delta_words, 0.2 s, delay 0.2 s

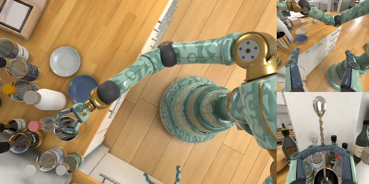R -227 736 -47, -79 -12 -59, -60 0 80, 0, tips 0 -4 82, 0 4 83. L 69 772 -179, -21 38 90, 98 2 21, 83, tips 0 50 96, 0 -49 97. Camera 1950, 0 100 8, 100 0 0

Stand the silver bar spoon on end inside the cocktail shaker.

R right 2 down 64 away 2 tipleft 1t500515487i500477468 L right 0
